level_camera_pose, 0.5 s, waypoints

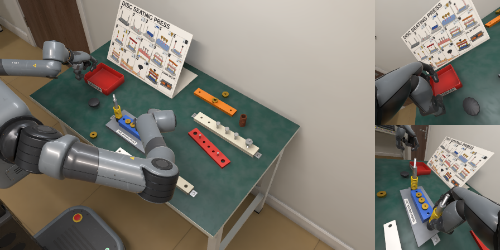R -153 1123 857, -33 94 0, 2 1 100, 21, tips 16 27 123, 25 64 125, 6 65 124, -14 42 57. L -424 1078 1115, 0 100 0, -48 0 -88, 19, tips 17 -22 108, 26 -70 109, 6 -44 75, -13 -40 67. Base. Camera 1222, 0 79 62, 100 0 0
R462781464467594500502501600021t500500500i500500500m500500500r500500500 L394770529500600500452500412019t500500500i500500500m500500500r500500500 B500500500

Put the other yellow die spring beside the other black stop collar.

R462784464467594500503501600006t500512497i500495498m500493497r500499500 Lr500500499
